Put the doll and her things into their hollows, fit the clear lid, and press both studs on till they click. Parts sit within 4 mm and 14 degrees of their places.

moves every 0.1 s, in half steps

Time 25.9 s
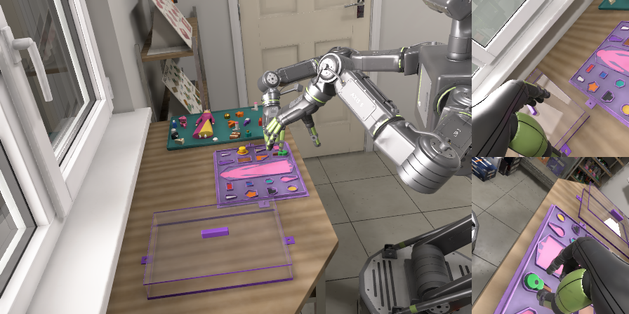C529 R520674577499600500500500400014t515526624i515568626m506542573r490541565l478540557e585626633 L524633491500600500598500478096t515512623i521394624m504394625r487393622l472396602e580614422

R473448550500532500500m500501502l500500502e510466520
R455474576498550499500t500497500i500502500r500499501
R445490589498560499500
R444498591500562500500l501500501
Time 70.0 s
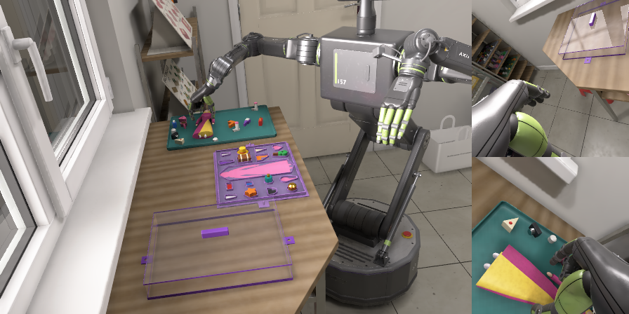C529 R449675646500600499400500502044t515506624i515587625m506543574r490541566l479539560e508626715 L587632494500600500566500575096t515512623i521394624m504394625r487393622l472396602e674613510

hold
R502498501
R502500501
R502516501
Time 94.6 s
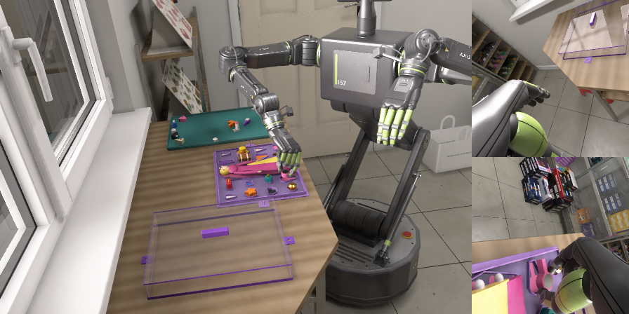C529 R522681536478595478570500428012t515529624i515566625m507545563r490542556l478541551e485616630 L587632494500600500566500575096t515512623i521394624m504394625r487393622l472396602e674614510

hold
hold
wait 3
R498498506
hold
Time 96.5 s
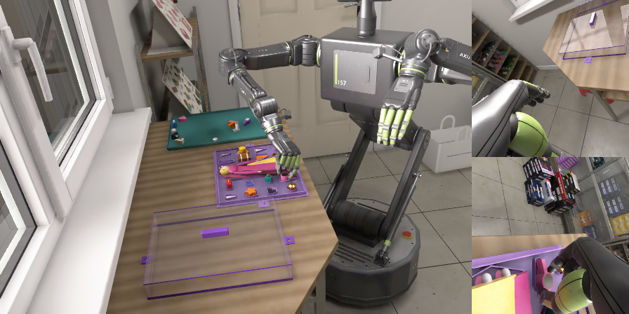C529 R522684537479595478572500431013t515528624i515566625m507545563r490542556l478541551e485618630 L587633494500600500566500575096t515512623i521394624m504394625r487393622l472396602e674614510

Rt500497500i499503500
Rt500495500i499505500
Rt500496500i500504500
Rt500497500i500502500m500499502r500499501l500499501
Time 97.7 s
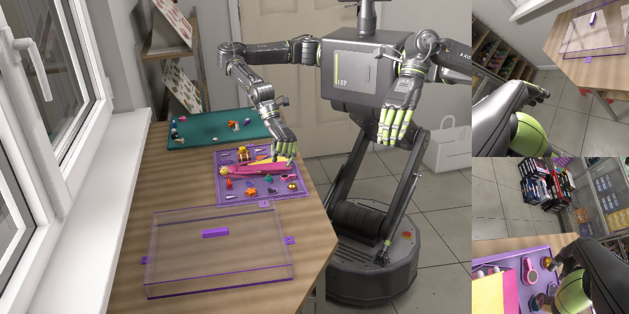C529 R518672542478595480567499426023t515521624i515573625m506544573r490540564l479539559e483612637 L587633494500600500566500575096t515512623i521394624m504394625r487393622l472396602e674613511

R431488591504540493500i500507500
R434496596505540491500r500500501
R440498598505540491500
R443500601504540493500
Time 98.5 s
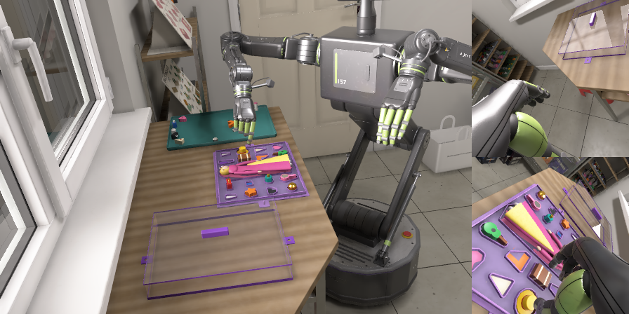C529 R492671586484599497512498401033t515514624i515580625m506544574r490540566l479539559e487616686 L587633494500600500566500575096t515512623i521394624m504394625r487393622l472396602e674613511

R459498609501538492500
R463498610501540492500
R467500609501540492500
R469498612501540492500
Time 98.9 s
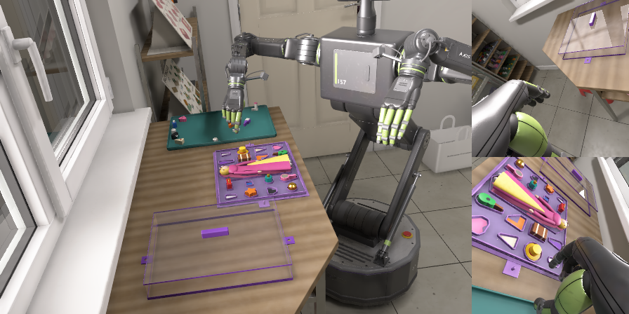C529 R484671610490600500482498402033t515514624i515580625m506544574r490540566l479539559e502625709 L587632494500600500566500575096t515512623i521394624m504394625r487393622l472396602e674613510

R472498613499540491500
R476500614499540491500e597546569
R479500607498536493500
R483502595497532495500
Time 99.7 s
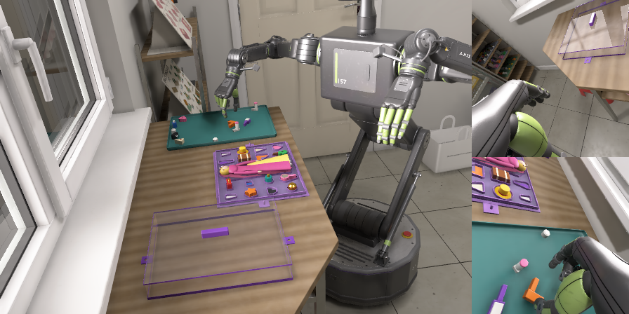C529 R477674648499600498440498420033t515514624i515580625m506544574r490540566l479539559e535637729 L587632494500600500566500575096t515512623i521394624m504394625r487393622l472396602e674613511

R499508502502502501500
Re497506497
R499498497500500500500
hold
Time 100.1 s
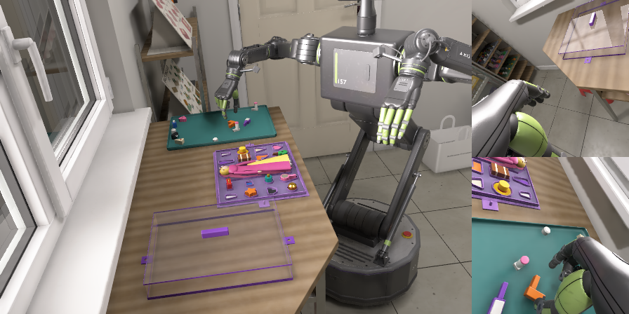C529 R477675648499600499440498420033t515514624i515580625m506544574r490540566l479539559e536638729 L587632494500600500566500575096t515512623i521394624m504394625r487393622l472396602e674613511

hold
hold
R501500498
R503508499
R502524501
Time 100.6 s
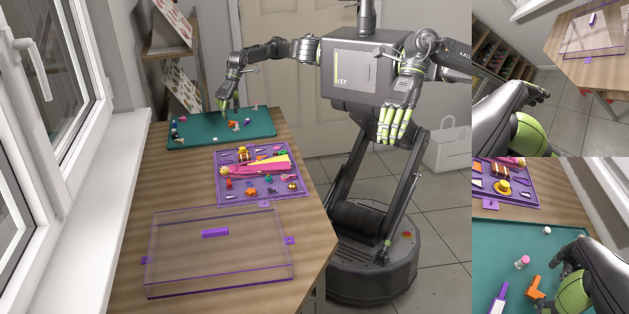C529 R477677648499600498440498420033t515514624i515580625m506544574r490540566l479539559e536638729 L587632494500600500566500575096t515512623i521394624m504394625r487393622l472396602e674613511

R501536503
R502540501
R501534498t501503500i501497500
R500524500t501508500i501493500m500500498r500501499l500500499e501504498
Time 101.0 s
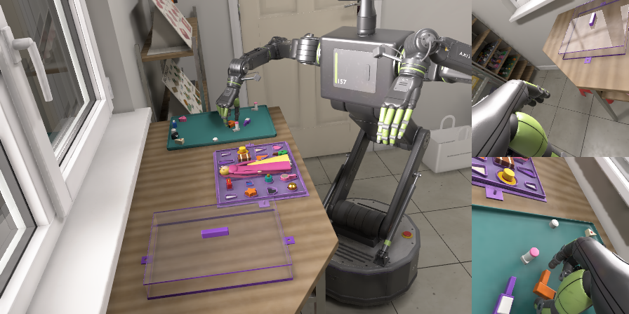C529 R478685648499600499440498420031t515516624i515578625m506544574r490540565l479539559e537638729 L587632494500600500566500575096t515512623i521394624m504394625r487393622l472396602e674613511

R500512500t500505500i500495500m501500500r500500501l500500501e501506498
Rt500504500i500496500m500500501l500500501e499502497
Rt500503500i500496500m500500501
Ri500496500
Rt500499500i500499500l500500499
Rt500504499i500496499m500500499r500501499
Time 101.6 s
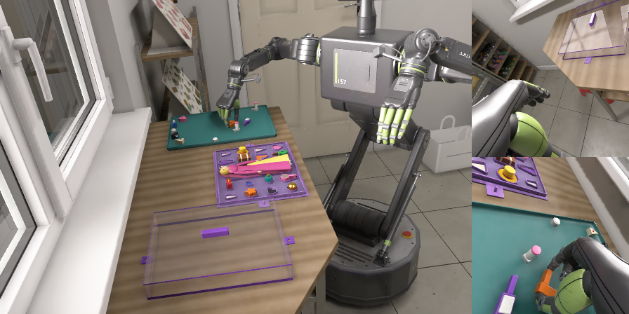C529 R477686648499600499440498420023t515520624i515573625m506544574r490540566l479539560e537638729 L587632494500600500566500575096t515512623i521394624m504394625r487393622l472396602e674613511

Rt501509498i501492498m500500497r500500497l501500497
Rt501512498i501490498
R501492498m500500497r500500497l501500497
R501478498i501490498m500500497r500500497l501500497
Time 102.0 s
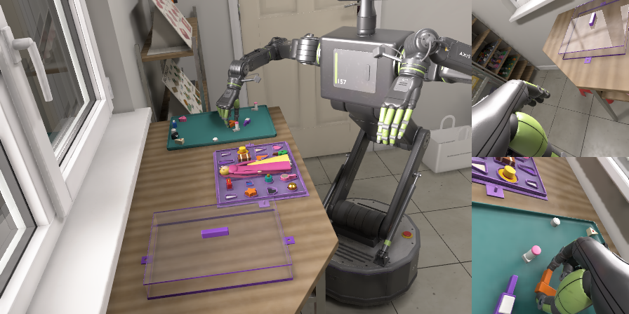C529 R478685648499600498440498420021t515522624i515572625m506544571r491540563l479539557e537638729 L587632494500600500566500575096t515512623i521394624m504394625r487393622l472396602e674613511

R501458498m500500497r500500497e495500496
R501434496501496498500m500500497r500500497l500500498e489498496
R507434479501482498500t500510498m500500497r500500497l500500498e473494493
R517456455502460501500e453488484
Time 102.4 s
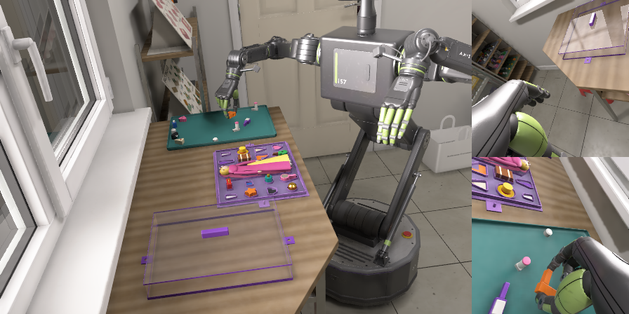C529 R478674647500600499444499417021t515522624i515572625m506544567r491540560l479539554e534637728 L587632494500600500566500575096t515512623i521394624m504394625r487393622l472396602e674613511

R522478440502444501500m500500497r499501498l500501498e440486478
R524492434500440500500e436482472
R524498434498440499500e435482468
R525500432498438499500m500501498r500501499l500501499
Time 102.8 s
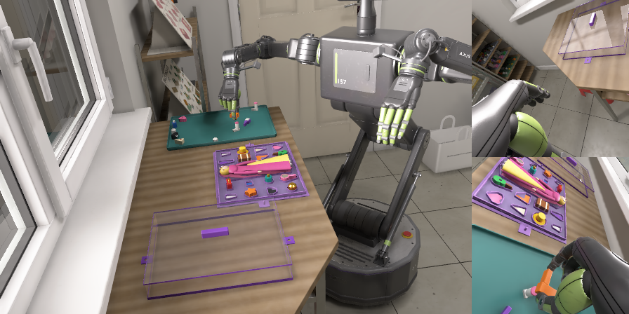C529 R484671633499600499485499401021t515522624i515572625m506544564r490540558l479540552e520634723 L587632494500600500566500575096t515512623i521394624m504394625r487393622l472396602e674613511

R524500434500438500500
R526498435500438500500
R526498435500440500500r500501499l500501499
R525498437500440500500
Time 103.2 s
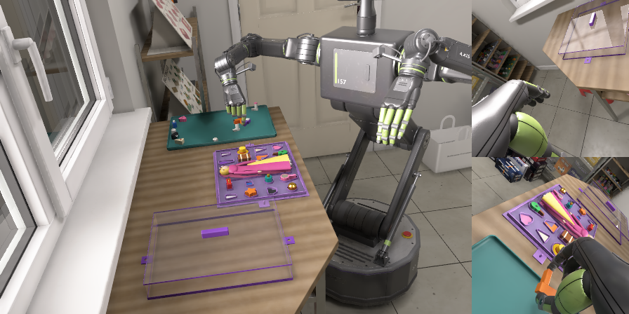C529 R489671619500600499531500405022t515522624i515572625m506545563r490541557l478541551e504626711 L587632494500600500566500575096t515512623i521394624m504394625r487393622l472396602e674613511

R524498436500440500500
R525500437500440500500t501510498r499501499
R526500435500440500500
R526498435498438499500e452462399
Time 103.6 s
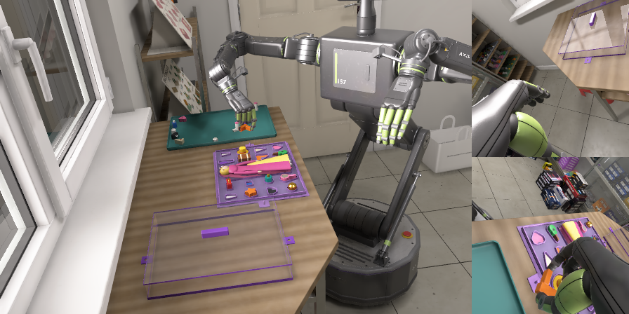C529 R494671604500600500570500429022t515522624i515572625m506545563r490542556l478542551e490618692 L587632494500600500566500575096t515512623i521394624m504394625r487393622l472396602e674613511

R526498435498438499500
R526498435500440500500
R529498434500440500500
R528498436498440499500
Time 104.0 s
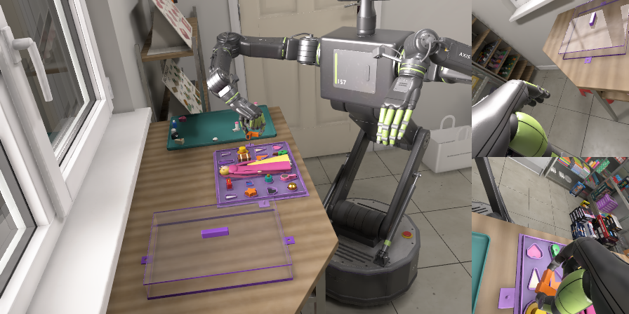C529 R500671590500600500595500468022t515522624i515572625m506545563r489542556l478542551e482612667 L587632494500600500566500575096t515512623i521394624m504394625r487393622l472396602e674613510

R526504441498442499500e495492391
R522514448499448502500
R517526463499462502500
R508542482500480500500
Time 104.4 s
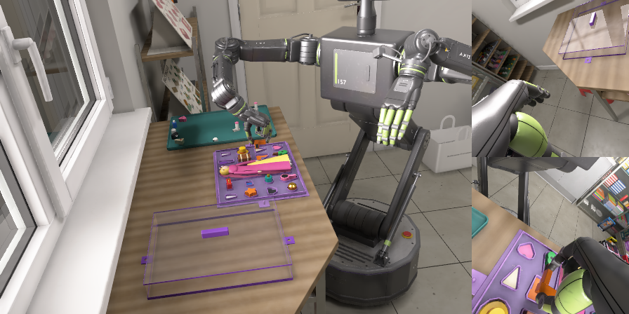C529 R505675578500600499600500505022t515522624i515572625m506545563r489542556l478542551e482612646 L587633494500600500566500575096t515512623i521394624m504394625r487393622l472396602e674613511

R501540496
R499528502
R499512502497500501500
R501502503
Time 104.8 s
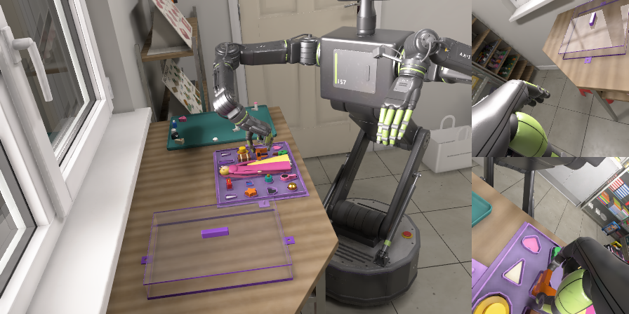C529 R505681577500600499600500508022t515522624i515572625m506545563r489542556l478542551e481616644 L587632494500600500566500575096t515512623i521394624m504394625r487393622l472396602e674613511

hold
hold
hold
R499502502500502500500
R500504500
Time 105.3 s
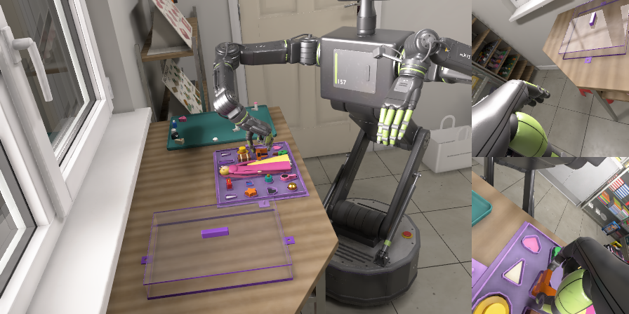C529 R505681577500600499600500507022t515522624i515572625m506545563r489542556l478542551e481616644 L587633494500600500566500575096t515512623i521394624m504394625r487393622l472396602e674613511

R502508501
R502510501
R502510501
R499506502t501508499i501492499
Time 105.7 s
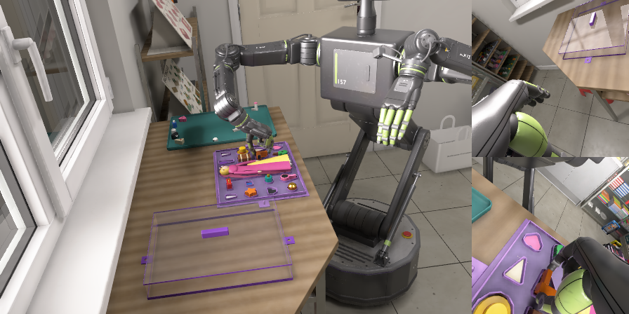C529 R505684577500600499600500507022t515522624i515572625m506545563r489542556l478542551e481617644 L587633494500600500566500575096t515512623i521394624m504394625r487393622l472396602e674613511

R499504502t500503500i500497500
Rt500499500i500501500
R501498503t500497500i500503500
Rt500495500i500505500
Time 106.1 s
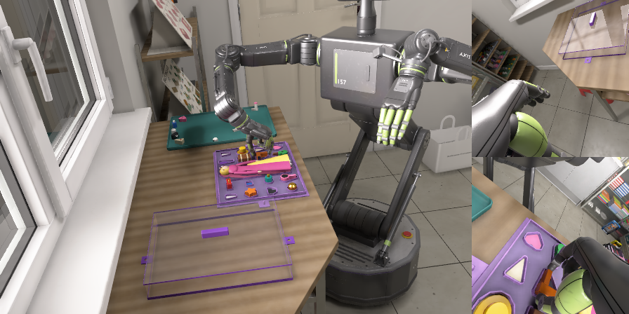C529 R505684577500600499600500507025t515520624i515574625m506545563r489542556l478542551e481617644 L587633494500600500566500575096t515512623i521394624m504394625r487393622l472396602e674613511

hold
Rt500497500m500499504r500500503l500499503
Rt500498500m500499506r500499503
R501496503i500501500m500500507r500498507l501498506
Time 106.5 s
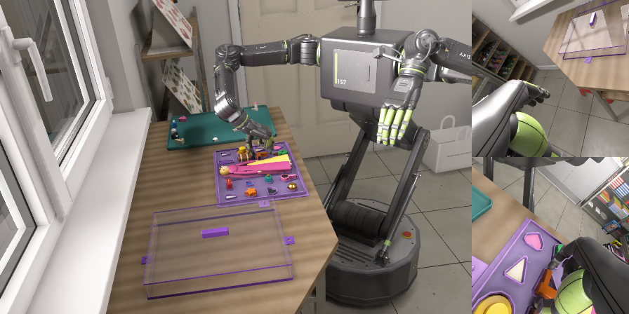C529 R505684577500600499600500507030t515516624i515578625m506544566r490542558l478541553e481617644 L587633494500600500566500575096t515512623i521394624m504394625r487393622l472396602e674613511

R501486503m500500506r500500504l501499503e501490498
R499470502500502500500i500501500m500500505r500500504e501480503
R496448505500504500500l500500502e501474511
R489434513500510500500m500500502r500500502e499474527
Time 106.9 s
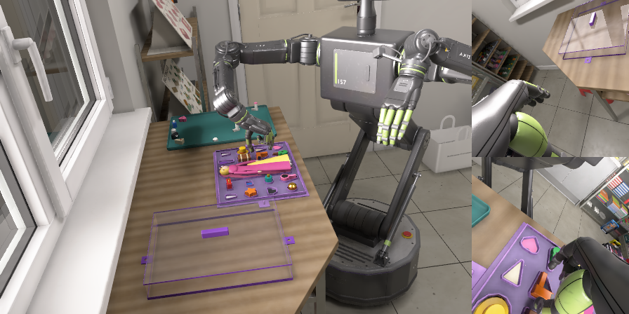C529 R505678577500600499600500506031t515515624i515578625m506544573r490541563l478540556e482614645 L587633494500600500566500575096t515512623i521394624m504394625r487393622l472396602e674613511

R468448532500530500500r500500502e497482560
R447474550500548500500t500506500i500494500r500499502l501499502e497494585
R435488561500556500500t500502500i500498500e501502597
R432496564500558500500t500507499i500494499m500500499r500499500l501500500e508508602
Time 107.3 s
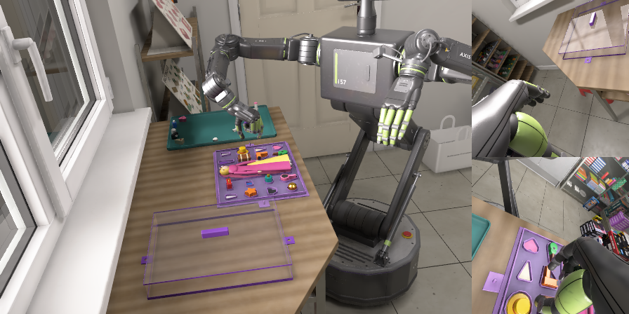C529 R495671587500600499597500475026t515518624i515575625m506544574r490540566l479539559e481611662 L587633494500600500566500575096t515512623i521394624m504394625r487393622l472396602e674613511

R435498561500558500500t500504500i500496500m500500501r500500501l500500501
R435498561500558500500m500500501
R435498561500558500500t500503501i500497501m500500501
R435498561500558500500t500503500i500496500
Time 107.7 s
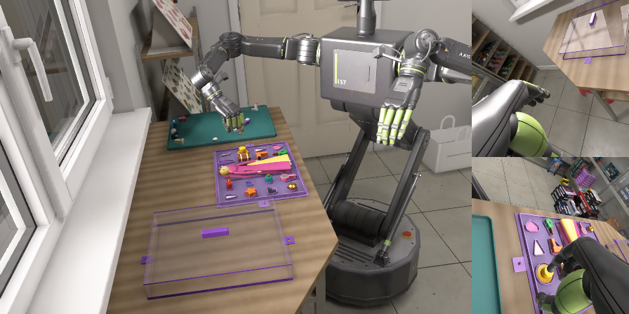C529 R480671600500600499576499436020t515522624i515571625m506544574r490540566l478539560e486615682 L587632494500600500566500575096t515512623i521394624m504394625r487393622l472396602e674613511

R438498559500558500500r500500499l501500499
R437498561500558500500t501508498i501492498m500500498r500500498l501501498
R437498561499558502500t500502500i500498500m500500499r500500499l501500500
R436498559501556503500t500505499i500496499m500500499r500500499l500500499
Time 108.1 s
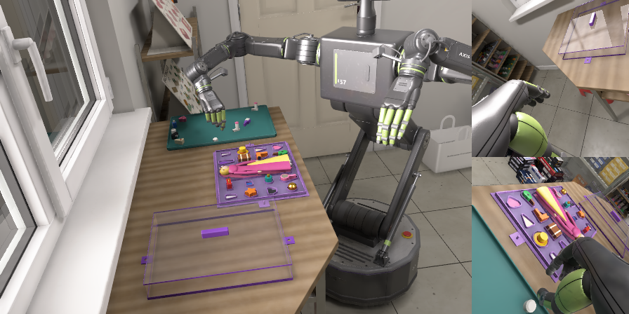C529 R464671615500600499536499407012t515528624i516566625m506544573r490540565l479539559e494621700 L587632494500600500566500575096t515512623i521394624m504394625r487393622l472396602e674613510

R436498559502556501500t499497501i499503501m500500501r500500501l500500501
R436496559500558500500
R435498561499560502500
R438498559501558503500
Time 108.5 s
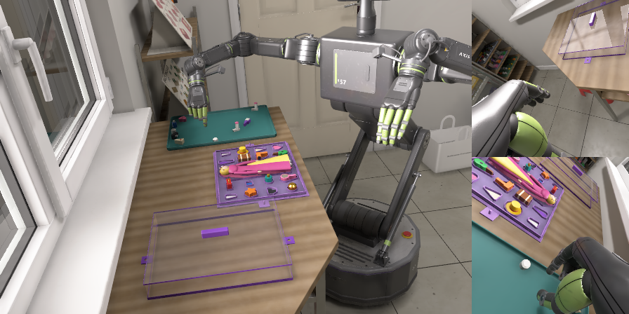C529 R452671626500600498499498400015t515526624i515568625m506543574r490540566l479539559e499623706 L587632494500600500566500575096t515512623i521394624m504394625r487393622l472396602e674613510

R435498561502558501500
R436498559500558500500e517516518 Le501500498
R437498557500556500500
R436496559499558502500
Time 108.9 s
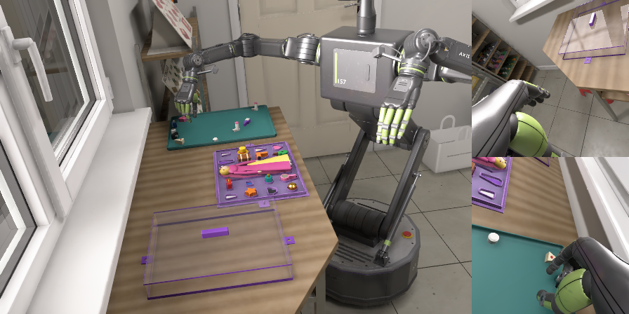C529 R437671639500600498457498410015t515526624i515568625m506543574r490540566l479539560e503626711 L587632494500600500566500575096t515512623i521394624m504394625r487393622l472396602e674613510

R437498561502558501500
R436498559502558501500
R440498554501554503500
R446498547499548502500
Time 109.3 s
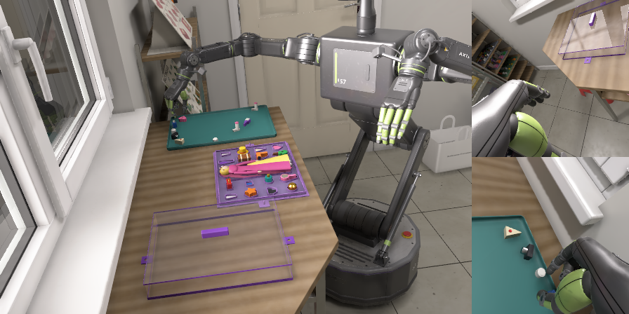C529 R423671652499600499423499436015t515526624i515568625m506543574r490540566l479539560e504626711 L587632494500600500566500575096t515512623i521394624m504394625r487393622l472396602e674613510

R458504538500540500500
R469510530502530501500
R482514517502518501500
R492514506
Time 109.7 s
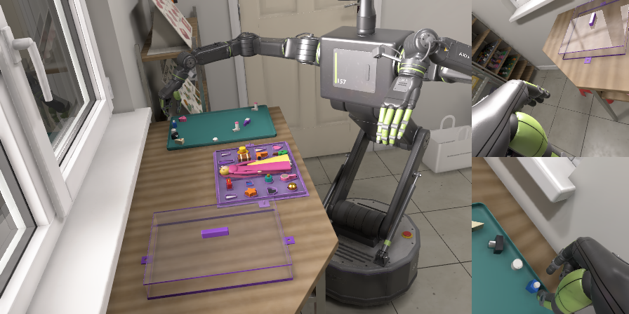C529 R416673659500600499410499456015t515526624i515568625m506543574r490540566l479539560e503625710 L587632494500600500566500575096t515512623i521394624m504394625r487393622l472396602e674613510

R499508502500502500500
hold
hold
hold
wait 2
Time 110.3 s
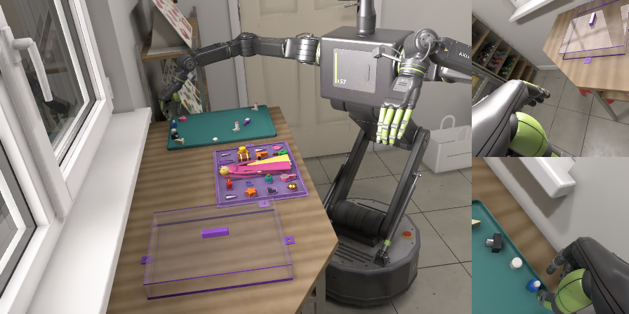C529 R415674660500600499410499457015t515526624i515568625m506543574r490540566l479539560e503625710 L587632494500600500566500575096t515512623i521394624m504394625r487393622l472396602e674613510

R504498495
hold
hold
hold
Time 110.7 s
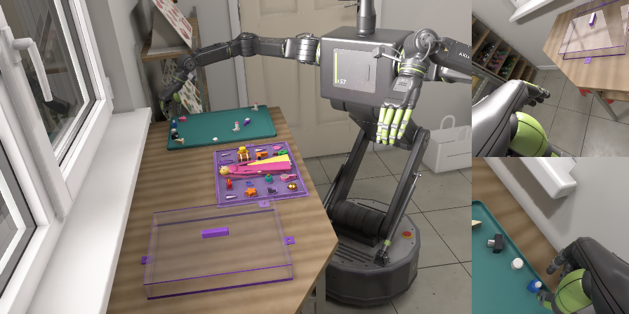C529 R416675659500600499410499457015t515526624i515568625m506543574r490540566l479539560e503625710 L587632494500600500566500575096t515512623i521394624m504394625r487393622l472396602e674613510

R503510499500504500500
R502524501500508500500
R502532501
R500530500501502503500t500502500i500499500
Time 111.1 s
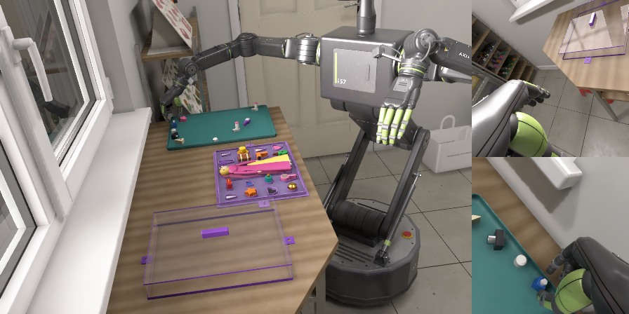C529 R416680659500600499408499460015t515526624i515568625m506543574r490540566l479539560e502625710 L587632494500600500566500575096t515512623i521394624m504394625r487393622l472396602e674613510

R500522500t501506499i501495499m500500499r500500499l500500499
R503512499500502500500t500505500i500495500m500500501r500499500l501500500
R503504499t500504500i500496500m500500501
Rt500503500i500497500l500500501
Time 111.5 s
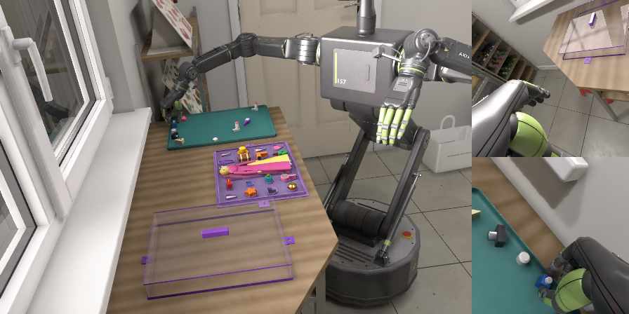C529 R416683659500600499408499461007t515531624i516563625m507543574r490540566l479539559e502624709 L587632494500600500566500575096t515512623i521394624m504394625r487393622l472396602e674613510

Rt500503500i500495500
Rt500504500r500501500
Rt500501499i500499499
Rt501506498i501495498m500500498r500501498l501500498
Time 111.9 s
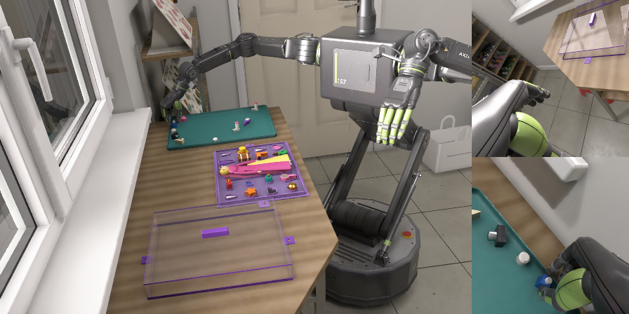C529 R416683659499600499408499461006t515532624i515561625m507544575r490540566l478539560e502624709 L587632494500600500566500575096t515512623i521394624m504394625r487393622l472396602e674613510

Rt501510497i502491497m500500497r500500497
R502494501t501511497i502490497m500500497r500500497l501500497
R502484501m500500497r500500497l501500497
R503468499i501490497m500500497r500500497
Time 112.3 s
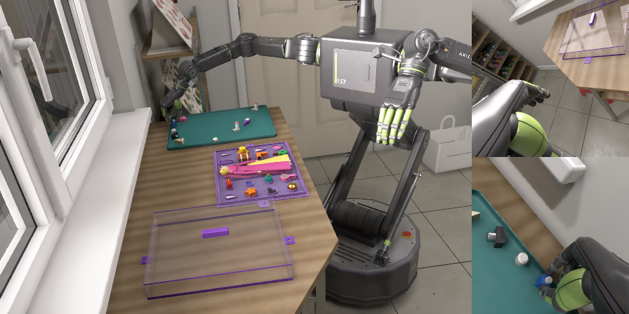C529 R416681659500600499408499461004t515533624i516561625m507544571r490540562l479539556e502624710 L587632494500600500566500575096t515512623i521394624m504394625r487393622l472396602e674613510

R504444495m500500497r500500497l500500498
R510428484m500500497r500500497l500500498
R531442451500502500500e499502497
R554466415500506500500m500500497r500501497l500501498e494502492
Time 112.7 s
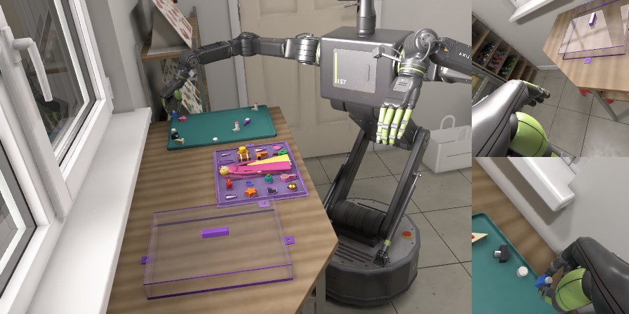C529 R420669652499600499408499462004t515533624i516560625m507544567r490540559l479539554e503624710 L587632494500600500566500575096t515512623i521394624m504394625r487393622l472396602e674613510

R564484397500508500500
R565492393500508500500m500500497l500501498
R568498392500508500500
R568500392500508500500m500501498r500501499l500501499
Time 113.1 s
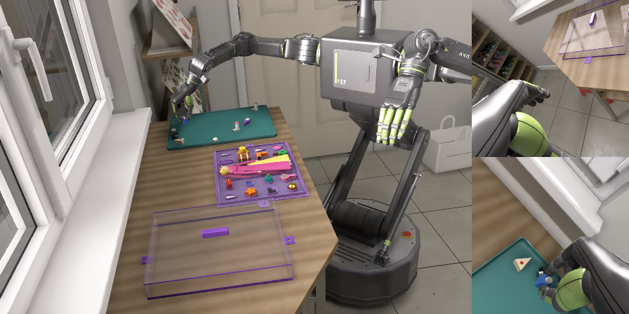C529 R434668629499600499405499468004t515533624i516560625m507544564r490541557l478541552e498622705 L587632494500600500566500575096t515512623i521394624m504394625r487393622l472396602e674613510

R567498396501508498500
R567498394501508498500
R567498394498508499500m500500499r499501499l500501499e459470421
R565498395498508499500e460466411
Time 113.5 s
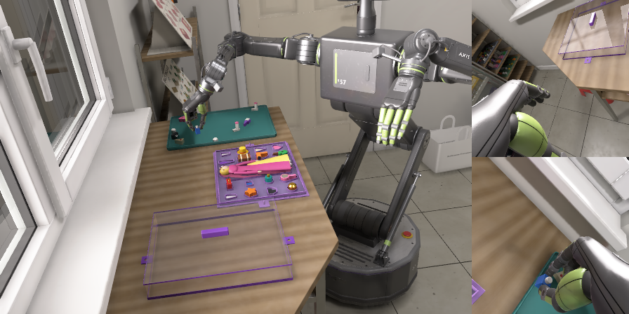C529 R450668603500600499403499474005t515533624i516560625m507545563r490542556l478542551e487615686 L587632494500600500566500575096t515512623i521394624m504394625r487393622l472396602e674613510

R565496395500508500500e464468401
R567500396500508500500e469472390
R566500398500508500500
R567498396498508499500
